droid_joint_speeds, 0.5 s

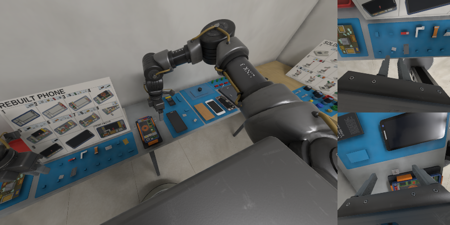R joints 103 16 -115 95 -67 10 77, 537 -142 58, 0 0 -100, -100 -3 0, 97. L joints 120 55 -126 130 -71 6 -33, 402 362 105, 0 0 -100, -24 -97 0, 22. Torso joints 634. Base. Camera 122 -31 564, 59 -26 -77, -40 -92 0

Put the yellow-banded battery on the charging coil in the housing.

[-0.07, 0.10, -0.28, -0.72, 0.13, 0.26, -0.75, 0.10, 0.00, 0.00, 0.00, 0.00, 0.00, 0.00, 0.00, 0.80, -0.001, 0.000, 0.000, 0.000]
